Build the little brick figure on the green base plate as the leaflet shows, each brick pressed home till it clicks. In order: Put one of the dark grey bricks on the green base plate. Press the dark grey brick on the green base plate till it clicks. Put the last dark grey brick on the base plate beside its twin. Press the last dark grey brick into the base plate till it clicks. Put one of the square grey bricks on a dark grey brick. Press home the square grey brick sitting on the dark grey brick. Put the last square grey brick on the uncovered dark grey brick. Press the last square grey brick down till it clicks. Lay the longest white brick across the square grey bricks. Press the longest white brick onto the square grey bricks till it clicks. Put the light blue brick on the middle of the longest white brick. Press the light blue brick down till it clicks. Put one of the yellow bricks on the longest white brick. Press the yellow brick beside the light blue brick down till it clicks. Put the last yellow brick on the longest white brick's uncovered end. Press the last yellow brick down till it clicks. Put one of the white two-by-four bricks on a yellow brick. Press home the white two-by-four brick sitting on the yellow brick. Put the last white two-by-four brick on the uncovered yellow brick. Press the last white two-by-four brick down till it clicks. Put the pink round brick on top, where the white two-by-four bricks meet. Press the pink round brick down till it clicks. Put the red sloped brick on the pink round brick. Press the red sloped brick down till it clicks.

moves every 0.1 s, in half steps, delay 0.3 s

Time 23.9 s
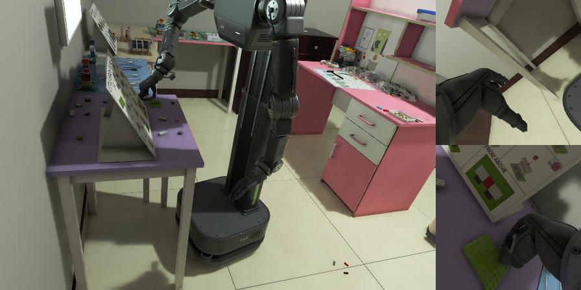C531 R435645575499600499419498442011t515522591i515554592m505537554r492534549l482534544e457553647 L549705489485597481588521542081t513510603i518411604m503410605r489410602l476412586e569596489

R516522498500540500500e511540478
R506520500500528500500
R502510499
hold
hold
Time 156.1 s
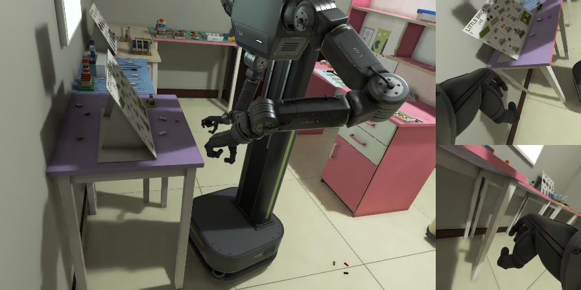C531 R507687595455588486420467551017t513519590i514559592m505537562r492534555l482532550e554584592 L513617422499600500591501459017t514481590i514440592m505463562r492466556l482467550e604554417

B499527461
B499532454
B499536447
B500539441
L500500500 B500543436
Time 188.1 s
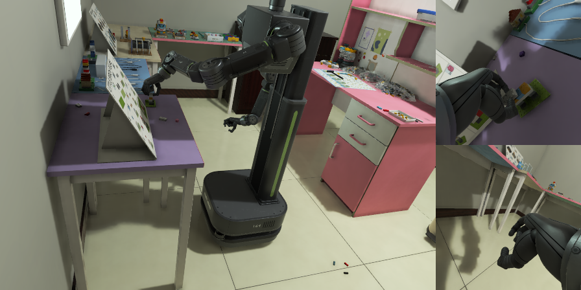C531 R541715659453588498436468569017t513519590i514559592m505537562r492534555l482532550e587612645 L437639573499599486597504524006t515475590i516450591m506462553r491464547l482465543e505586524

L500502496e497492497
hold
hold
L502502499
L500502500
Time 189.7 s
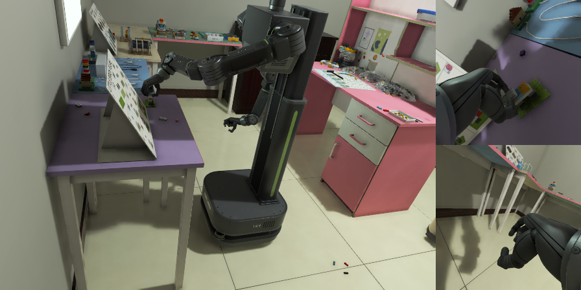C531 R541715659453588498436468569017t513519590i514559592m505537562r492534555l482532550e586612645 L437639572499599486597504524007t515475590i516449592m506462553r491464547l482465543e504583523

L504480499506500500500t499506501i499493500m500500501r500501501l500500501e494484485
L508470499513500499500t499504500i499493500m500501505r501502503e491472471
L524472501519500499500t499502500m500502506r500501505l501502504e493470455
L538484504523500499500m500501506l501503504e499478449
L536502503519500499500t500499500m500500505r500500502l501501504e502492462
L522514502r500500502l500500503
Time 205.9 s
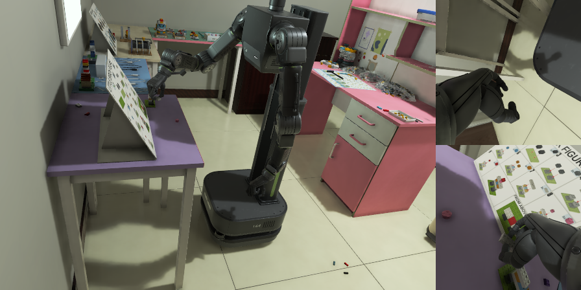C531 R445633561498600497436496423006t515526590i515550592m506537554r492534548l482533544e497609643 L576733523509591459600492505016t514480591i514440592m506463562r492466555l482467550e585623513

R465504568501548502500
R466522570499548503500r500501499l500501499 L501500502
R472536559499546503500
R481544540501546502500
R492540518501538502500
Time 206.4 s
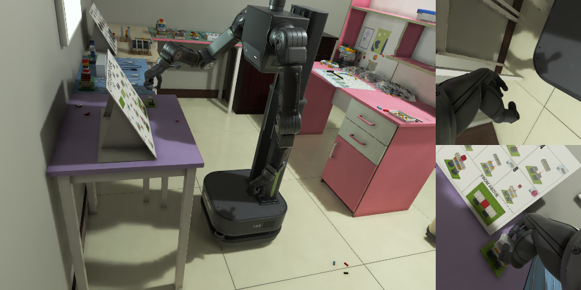C531 R438631575496600497413495450006t515526590i515550592m506538553r491534548l482534543e498608650 L576733523509591459600492505016t514480591i514440592m506463562r492466555l482467550e585623513

R499524507501524502500
hold
hold
R502500499
R502500499
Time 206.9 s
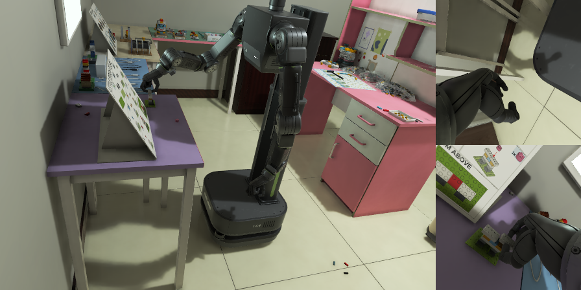C531 R434638581495600498403494475006t515526590i515550592m506538553r492535547l482535543e502611649 L575733523509591459600492505016t514480591i514440592m506463562r492466555l482467550e585623513

hold
R504504500502502499500
R508508499502504499500
R507508497502504499500
R505506496
R500504496
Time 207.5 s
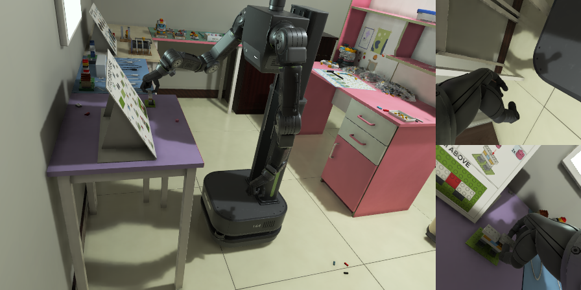C531 R434639581495600499403495476006t515526590i515550592m506538553r492535547l482535543e502612648 L575733523509591459600492505016t514480591i514440592m506463562r492466555l482467550e585623513

R499504498
R497504499
hold
R500504500
R503504501
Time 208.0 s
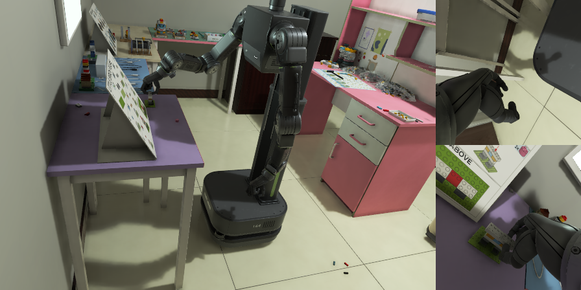C531 R435640581495600499403495478006t515526590i515550591m506538553r492535547l482535543e502612647 L576733523509591459600492505016t514480591i514440592m506463562r492466555l482467550e585623513

hold
hold
hold
R500502500
hold
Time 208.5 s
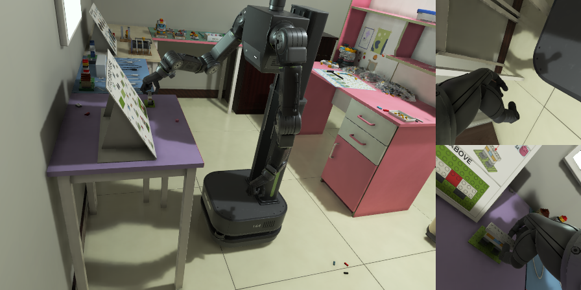C531 R434640580495600499403495478006t515526590i515550591m506538553r492535547l482535543e502612647 L576733523509591459600492505016t514480591i514440592m506463562r492466555l482467550e585623513

hold
Rt500504499i501494497r500501500
hold
R503502501
hold
Rt500502500i501497499
R503500501t501500500i500499500
Rt500499500i500501500
Rt500498500i500502500
Rt500497501i500502500
R500496500t499497500i499503500
R503486501t499495501i499507500m500499503r500498502l500499503
R504470500501500497500t499497500i499506500m500500505r500498505e486488502
R513466501500500496500m500500505r500498505l500498505e462464528
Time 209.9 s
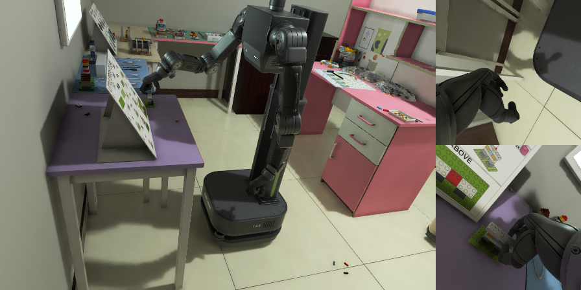C531 R434640580495600499403495478010t515523590i515552591m506538553r492536547l482535543e502612647 L575733523509591459600492505016t514480591i514440592m506463562r492466555l482467550e585623513

R530476505501500491500m500500505r500500502l500500503e441434558
R535494512501500491500m500499504r500500502l500500502e447434562
R527512513m500499503l500500501e471458542
R515522509r500500502l500500501
R505526502m500500501r500500502
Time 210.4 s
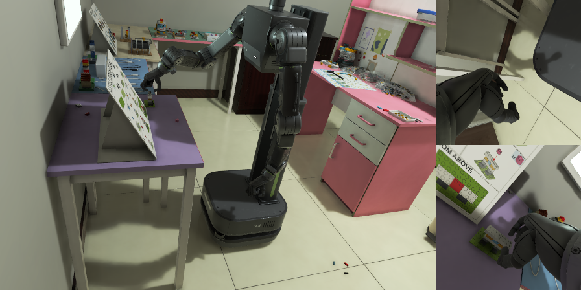C531 R437635580498600500403498477016t514520590i514559591m506537560r492534552l481534547e497607651 L575733523509591459600492505016t514480591i514440592m506463562r492466555l482467550e585623513

R503528503l501500501
R503534503i500501502r500500502l501499502
R505536502
R505538502
R508536503i499501506
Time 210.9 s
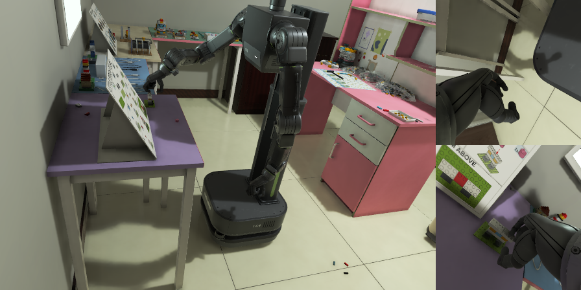C531 R439638582498600499403498478016t514520590i514559588m506537562r492534555l482533549e494602656 L576733523509591458600492505016t514480591i514440592m506463562r492466555l482467550e585623513

R508528503i499500507
R510518503i499500508
R510508503i499499508
R507496501i499499508
R507486501i499499507e489488500
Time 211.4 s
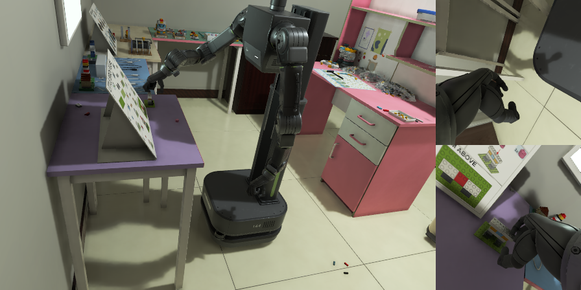C531 R439638582497600499403497478017t514520590i514561588m506537562r492534556l482533550e495603657 L576733523509591459600492505016t514480591i514440592m506463562r492466555l482467550e585623514

R505484502i499499505e486484503
Ri500498502
hold
Ri500499497
Ri500500496
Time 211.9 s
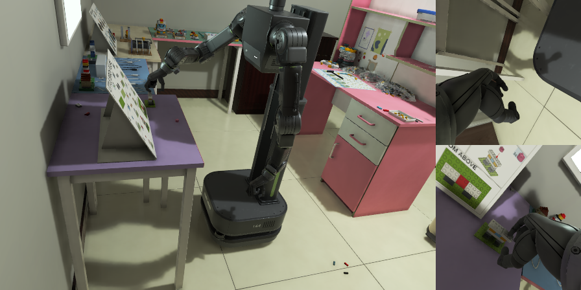C531 R440636582500600500403500478016t514520590i513560596m506537562r492534556l482533550e493601657 L575733523509591459600492505016t514480591i514440592m506463562r492466555l482467550e585623513

Ri500501496
hold
Ri500500499
R500498496
R500498489e490496491
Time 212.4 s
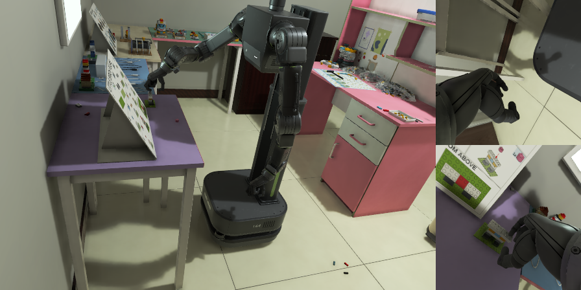C531 R440635582500600500403500478016t514520590i514560592m506537562r492534556l482533550e493600657 L575733523509591459600492505016t514480591i514440592m506463562r492466555l482467550e585623513

R501504487e489496489
R501512491
R502520495
R502524499
R503526501
R503532503
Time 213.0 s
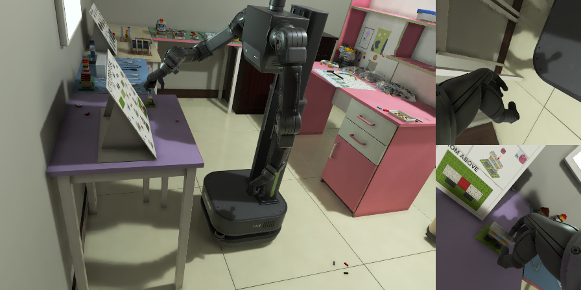C531 R440637580500600500403500478016t514520590i514559591m506537562r492534556l482533550e492600656 L575733523509591459600492505016t514480591i514440592m506463562r492466555l482467550e585623513

R503536503i499501503
R506536504
R509532505i499502506
R509526505i499502507
R508516503i499501508
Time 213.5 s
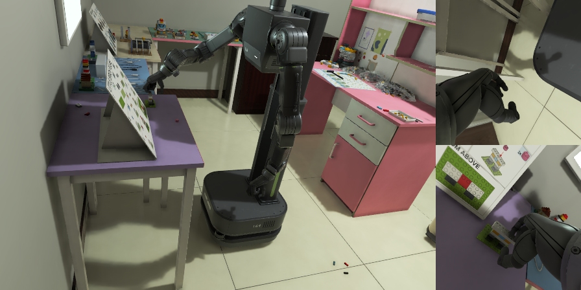C531 R440639580498600499403497478015t514520590i515558587m506537562r492534556l482533550e492601656 L576733523509591458600492505016t514480591i514440592m506463562r492466555l482467550e585623513

R508506503i499501508
R508494503i499500508
R506484504e488486503
R505484502i499500505e484480504
R503488503
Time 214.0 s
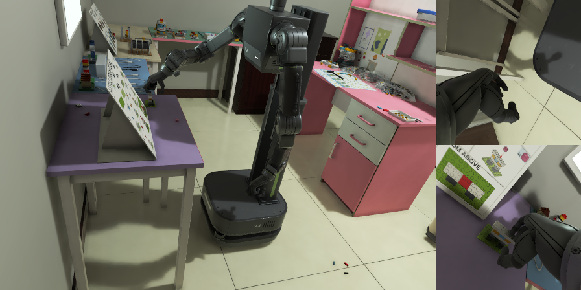C531 R440638580498600499403498478016t514520590i514560591m506537562r492534556l482533550e492601656 L576733523509591459600492505016t514480591i514440592m506463562r492466555l482467550e585623513

R503492501i500500499
Ri501499496
Ri501499495
hold
R502496499500498500500t500499500
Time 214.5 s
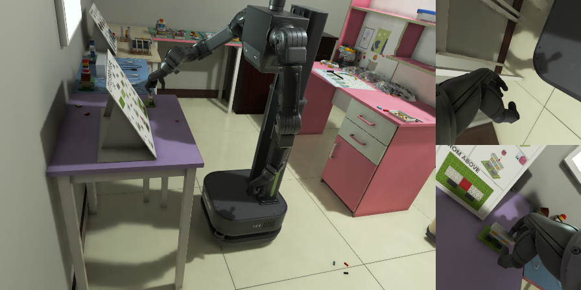C531 R441635580500600500403500478016t514520590i513560596m506537562r492534556l482533550e490599657 L575733523509591459600492505016t514480591i514440592m506463562r492466555l482467550e585623513

R506484493500488500500e488482507
R513472484500474500500e477466513
R524478469500464500500e470456510
R535492454500458500500e472466500
R543506442500458500500e481484486
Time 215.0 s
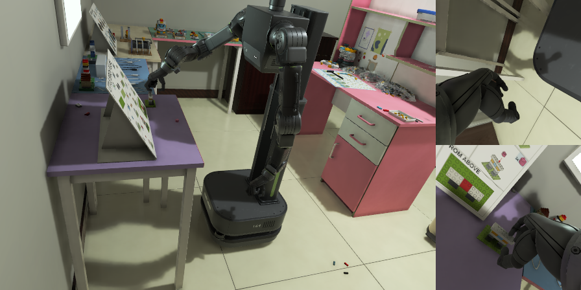C531 R441634580500600500403500474017t514519590i514559591m506537562r492534556l482533550e489596658 L576733523509591459600492505016t514480591i514440592m506463562r492466555l482467550e585623513

R550510432500456500500
R553512427498456501500
R557514423497456499500
R562516419499456498500
R564516414500456500500
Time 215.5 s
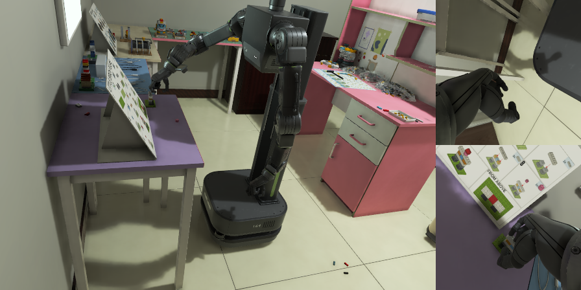C531 R449633569499600501416500446017t514519590i514559591m506537562r492534556l482533550e485593655 L575733523509591459600492505016t514480591i514440592m506463562r492466555l482467550e585623513

R567516409500456500500
R567518409498456501500
R559522420498456501500
R544524437498456501500
R527528461497456499500
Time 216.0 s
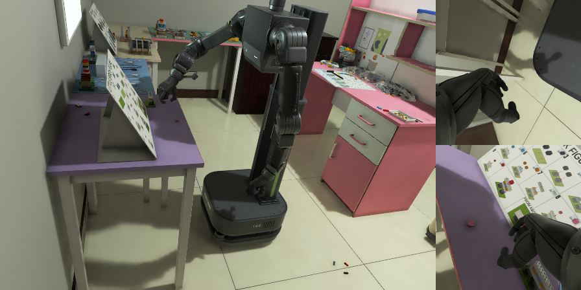C531 R463637551500600501438500422017t514519590i514559591m506537562r492534556l482533550e484596642 L576733523509591459600492505016t514480591i514440592m506463562r492466555l482467550e585623513

R514530481497460499500
R505522496499472498500
hold
R501502502500494500500
hold
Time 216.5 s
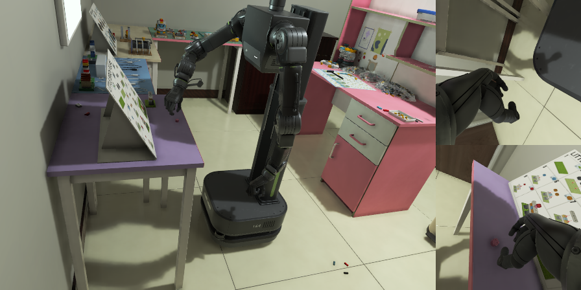C531 R470643540500600500465500406017t514519590i514559591m506537562r492534556l482533550e483596637 L576733523509591459600492505016t514480591i514440592m506463562r492466555l482467550e585623513

hold
hold
R507510497498496501500
R515522494498492501500
R517528493
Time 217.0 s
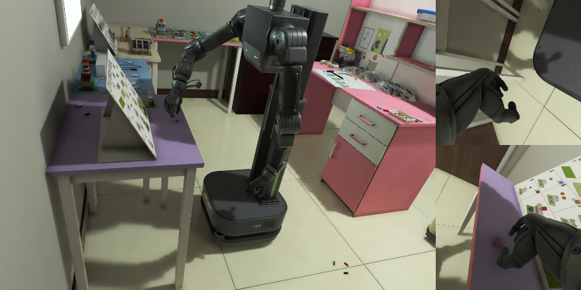C531 R470644540500600500469500405017t514519590i514559591m506537562r492534556l482533550e483595637 L576733523509591459600492505016t514480591i514440592m506463562r492466555l482467550e585623513

R513528495
R507524497
R504520500
hold
R501504502
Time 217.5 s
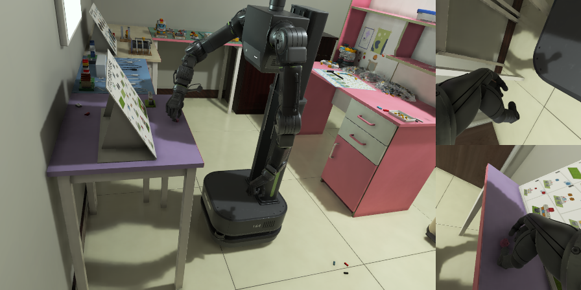C531 R472649539500600499473499404017t514519590i514559591m506537562r492534556l482533550e484597636 L576733523509591459600492505016t514480591i514440592m506463562r492466555l482467550e585623513

R500500500
Ri500501500
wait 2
Rt501505500i500496500
hold
Ri500496500
Ri500496500
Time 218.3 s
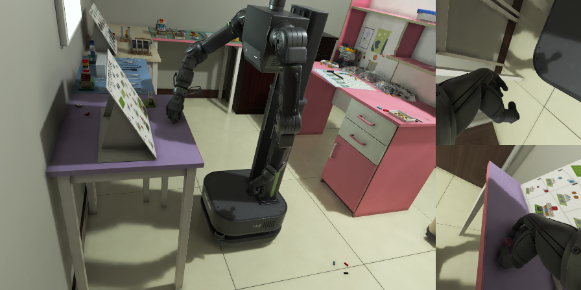C531 R472650539500600499473499404016t514520590i514559591m506537562r492534556l482533550e485598635 L576733523509591459600492505016t514480591i514440592m506463562r492466555l482467550e585623513

Rt500501500i501496500
Rt500502500i501496500
Rt500503500i501496500
Rt500503500i500496500
Rt500499500i499500500
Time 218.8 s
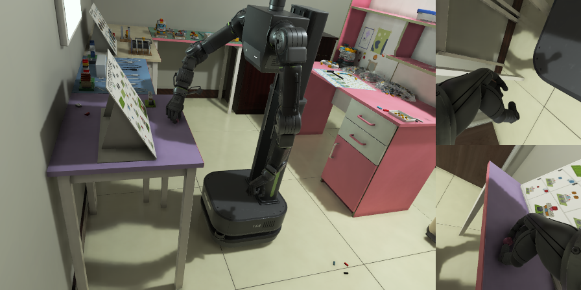C531 R472650539500600499473499404008t515525590i515552591m506537562r492534556l482533550e485598635 L576733523509591459600492505016t514480591i514440592m506463562r492466555l482467550e585623513

Rt500502499i500498499m500500499r500500499l500500499
Rt501504498i501496498m500500497r500500497l500500498
Rl501500498
R501496502t501505498i501495498m500500497l501500498
R501492502t500505498m500500497r500500498l501500498
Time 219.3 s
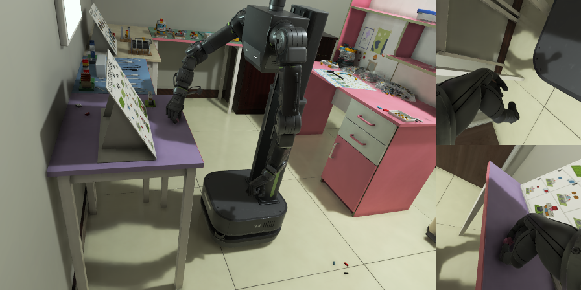C531 R472650539500600499473499404006t515526590i515551591m506537561r492534554l482533549e485598635 L576733523509591459600492505016t514480591i514440592m506463562r492466555l482467550e585623513

R500476504498502501500r500500498
R495454509498510501500m500500497r500500498l500500498
R481442523498518501500r500500498l500500498
R458442547498524501500
R439452568498528501500m500500498r500500498l500500498
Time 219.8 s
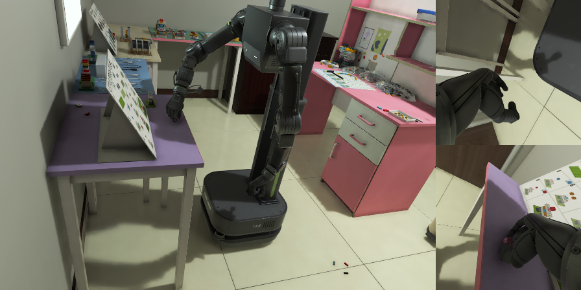C531 R472647539500600498471498404005t515526590i515550591m506537556r492534551l483533546e484597636 L576733523509591459600492505016t514480591i514440592m506463562r492466555l482467550e585623513

R427464581499528503500
R424472584499528503500
R422476585500528500500t500504499m500501499r500501499l500501499
R422478585500530500500
R423480587498530501500
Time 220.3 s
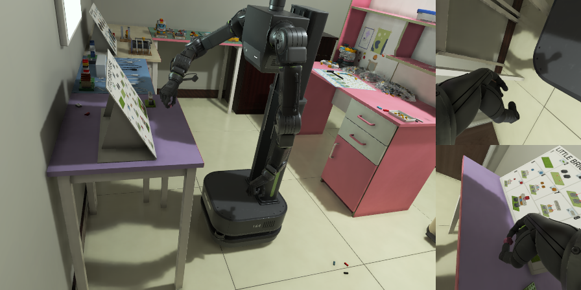C531 R459637552498600497453497412005t515526590i515550591m506537554r492533549l482533544e483593648 L575733523509591459600492505016t514480591i514440592m506463562r492466555l482467550e585623513

R423484587499530503500e505474554
R422486585499528503500r499501499l500501499
R434498572498526501500
R454514551498522501500
R473522530498516501500
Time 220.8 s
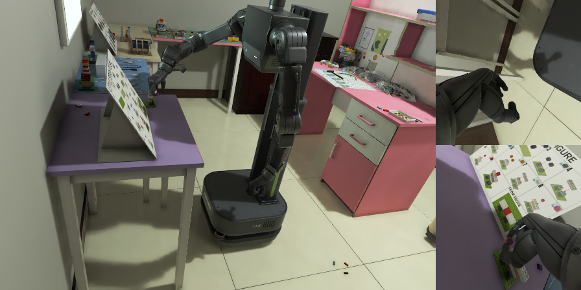C531 R442634570497600497435496424006t515526590i515550591m506538553r492535548l482534543e484588660 L576733523509591459600492505016t514480591i514440592m506463562r492466555l482467550e585623513

hold
R498506505501504502500
hold
hold
hold
